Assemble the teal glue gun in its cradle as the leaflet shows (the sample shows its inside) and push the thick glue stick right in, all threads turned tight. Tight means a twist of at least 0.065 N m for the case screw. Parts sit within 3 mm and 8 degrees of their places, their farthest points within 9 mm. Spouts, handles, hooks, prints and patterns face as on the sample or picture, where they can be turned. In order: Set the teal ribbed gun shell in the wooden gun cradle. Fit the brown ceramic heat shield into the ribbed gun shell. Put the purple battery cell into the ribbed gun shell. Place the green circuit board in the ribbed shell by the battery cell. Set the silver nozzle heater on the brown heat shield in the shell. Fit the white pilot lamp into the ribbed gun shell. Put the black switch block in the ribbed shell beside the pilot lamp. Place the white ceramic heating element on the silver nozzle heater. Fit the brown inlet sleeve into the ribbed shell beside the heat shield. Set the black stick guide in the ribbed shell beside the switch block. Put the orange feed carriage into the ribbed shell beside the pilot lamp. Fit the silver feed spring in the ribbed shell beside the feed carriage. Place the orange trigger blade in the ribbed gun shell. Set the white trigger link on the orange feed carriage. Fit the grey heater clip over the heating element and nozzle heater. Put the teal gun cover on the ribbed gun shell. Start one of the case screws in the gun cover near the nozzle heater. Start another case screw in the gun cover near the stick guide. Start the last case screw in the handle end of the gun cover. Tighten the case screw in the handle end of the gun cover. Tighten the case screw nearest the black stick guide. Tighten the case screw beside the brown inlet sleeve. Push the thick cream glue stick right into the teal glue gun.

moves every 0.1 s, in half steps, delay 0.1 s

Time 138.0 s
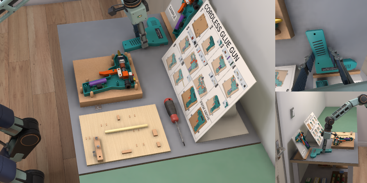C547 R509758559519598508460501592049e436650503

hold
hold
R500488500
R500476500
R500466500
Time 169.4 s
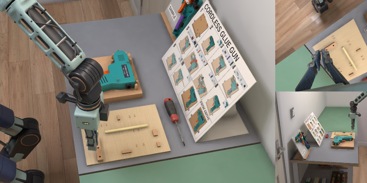C547 R471743426500600500505500600007e404624463

R488462567501408502500
R489476571502400500500
R487486573500398500500
R487492573500396500500
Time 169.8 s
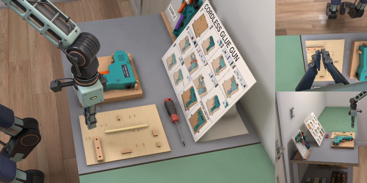C547 R468735441500600500440500580007e396620468

R489494573500398502500
R489498571500398502500
R489500573502396500500
R487502573502398500500e485494505
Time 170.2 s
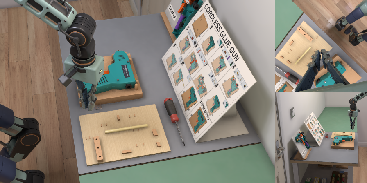C547 R465734457500600499401500514007e392618471

R487504571500398500500
R487508571500398500500
R489510573502398500500
R488510569502402500500
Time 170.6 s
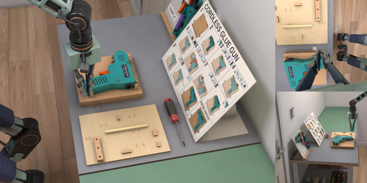C547 R463735473500600499420500440007e389617473

R489510565500408500500
R489514553500428500500
R493516537502450500500
R498510518502474500500
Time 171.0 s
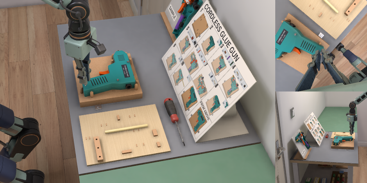C547 R460738486500600499469499405007e390617474

hold
hold
R500500500
R500502500
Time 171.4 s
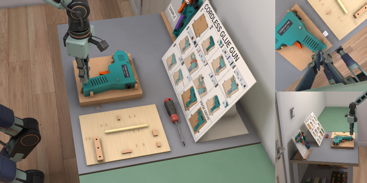C547 R460739487500600500476500403007e390617474

R500506500
R500510500
R500512502
R501510502
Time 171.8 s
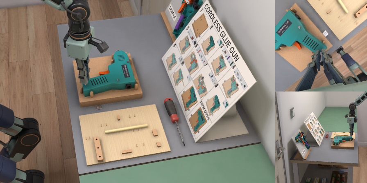C547 R460741487500600500475500403007e392617473

R502506500
R500502500
hold
hold
R500502500500494502500
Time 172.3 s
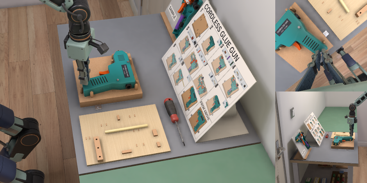C547 R460742487500600500475500403007e392617473

R500506498500488502500
R500512498500482500500
R498512500500480500500
R498510500500482500500
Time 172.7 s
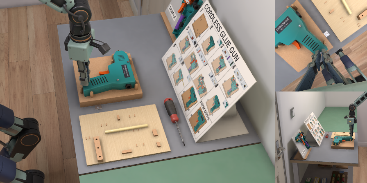C547 R460743487499600500485500401007e394618472

R500508498
R500504500500522500500
R500504500500558500500
R500504500500588500500
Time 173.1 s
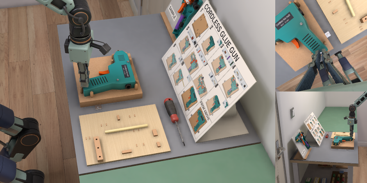C547 R460744487499600500479500402007e394618472

R498504500500610500500
R498504500500616500500
R500504500500620500500
R500504500500620500500
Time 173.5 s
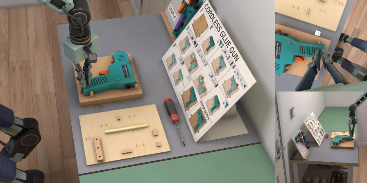C547 R460744487500600500416500446007e394618476

R498504500500620500500
R498504500500618502500
R500504500500620502500
R498504500500620500500
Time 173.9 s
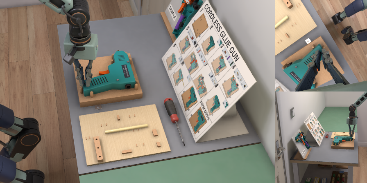C547 R460744487499600500405499532007e394617479

R498504500500620500500
R500504500500620502500
R500504500500618502500
R500504500500618500500
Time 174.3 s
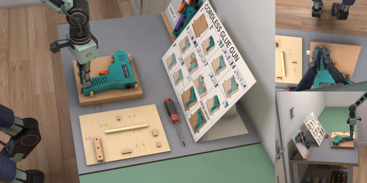C547 R460744487500600500465500594007e394617482

R498504500500620500500
R500504500500620500500
R500504500500620500500
R500504500500620500500
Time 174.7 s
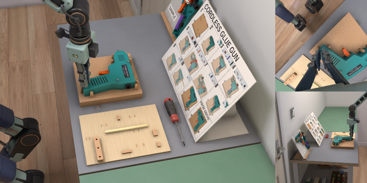C547 R460744487500600500550500586007e393617484

R500504500500620500500
R500504500500620500500
R500504500500620500500
R500504500500618500500
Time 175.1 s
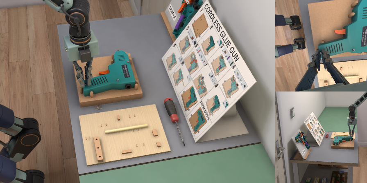C547 R460744487500600500599500516007e393617487

R500504500500620500500
R500504500500620500500
R500504500500614500500e501502504
R500504500500598500500
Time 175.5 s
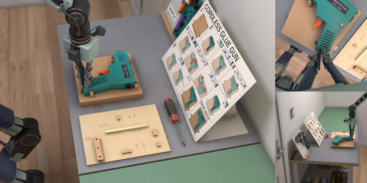C547 R460744487500600500575500434007e393617489

R500504500500578500500
R500504500500544500500
R500504500500516500500
hold
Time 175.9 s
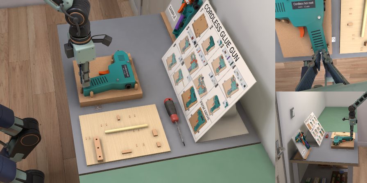C547 R460744487500600500538500407007e393618490

R500504500500502500500
hold
R500504500500502500509
hold
hold
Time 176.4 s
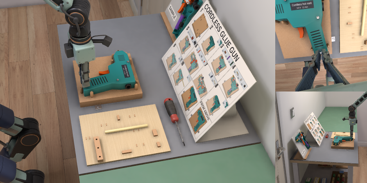C547 R460744487500600500537500407014e393618490

hold
R500502500500496500500
R500500500500470500500
R500498500500440500500
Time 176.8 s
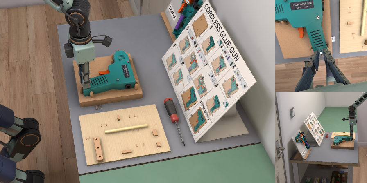C547 R460744487500600500540500409016e393618490

R498496500500414500500
R498496500500394500500
R500500500500384500500
R502500500500382500500
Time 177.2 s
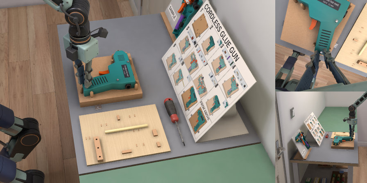C547 R460744487500600500589500455016e393617488

R500500498500382500500
R500500498500382500500
R500500500500382500500
R500500502500382500500
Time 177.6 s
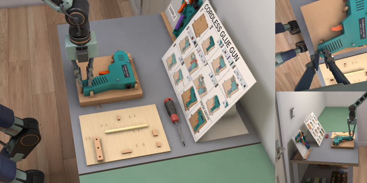C547 R460744487500600500591500541016e393617485

R500500500500382500500
R500500500500384500500
R500500500500384500500
R500500500500382500500
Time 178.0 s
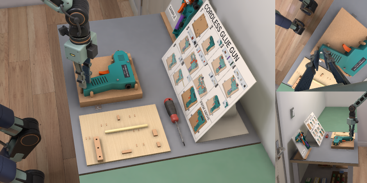C547 R460744487500600500526500597016e393617483

R500500500500382500500
R500500500500384500500
R500500500500382500500
R500500500500382500500
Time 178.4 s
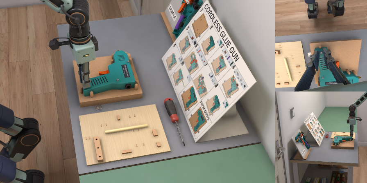C547 R460744487500600500442500581016e393617481

R500500500500382500500
R500500500500382500500
R500502500498384500500e502502482
R500502500500384500500
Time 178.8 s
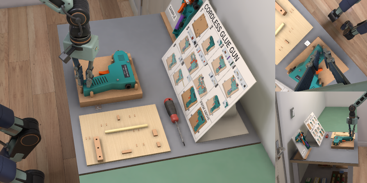C547 R460744487500600500400500506016e393618478

R500500500500382500500
R500500500500382500500
R500502502500384500500
R500502500500386500500
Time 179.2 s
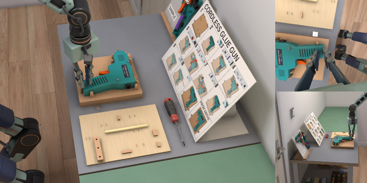C547 R460744487499600500432499426016e394618475

R500500500500402500500
R500500500500426500500
R500500500500458500500
hold
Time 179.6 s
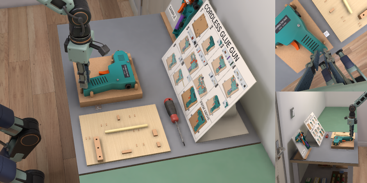C547 R460744487499600500491500400016e394618472

hold
hold
R502502500
R502502499502500499484
hold
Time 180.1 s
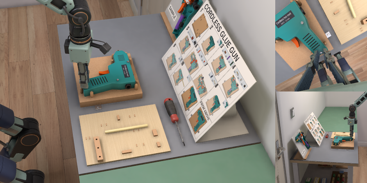C547 R460744487500600500494500400016e394618472

R500500500500500500500
hold
hold
hold
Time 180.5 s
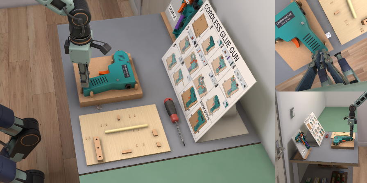C547 R460744487500600500494500400007e394618472

R500500500500504500500
R500500500500530500500
R500500500500560500500
R500500500500588500500
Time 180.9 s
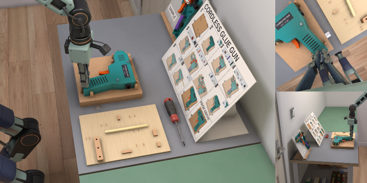C547 R460744487500600500478500402007e394618473

R500500500500606500500
R500500500500614500500
R500500500500616500500
R500500500500616500500
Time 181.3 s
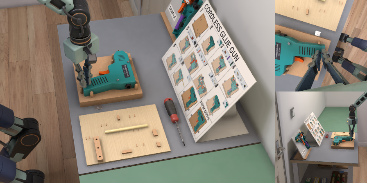C547 R460744487500600500415500448007e394618477

R500500500500616500500
R500500500502618500500
R500502500502618500500
R500502500500618500500
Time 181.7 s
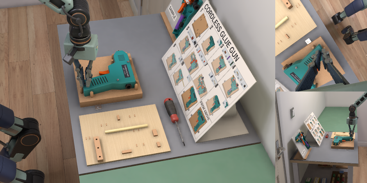C547 R460745487500600500406500533007e394617480

R500500500500616500500
R500500500502616500500
R500500500502618500500
R500500500500616500500
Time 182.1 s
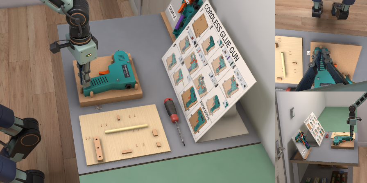C547 R460745487500600500466500594007e393617482

R500500500500616500500
R500500500502618500500
R500500500502616500500
R500500500502618500500
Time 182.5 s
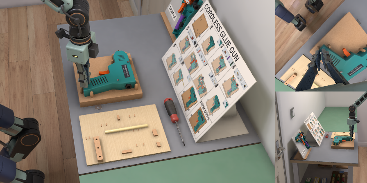C547 R460745487500600500551500586007e393617485

R500500500500618500500
R500500500500618500500
R500500500500616500500
R500500500500616500500
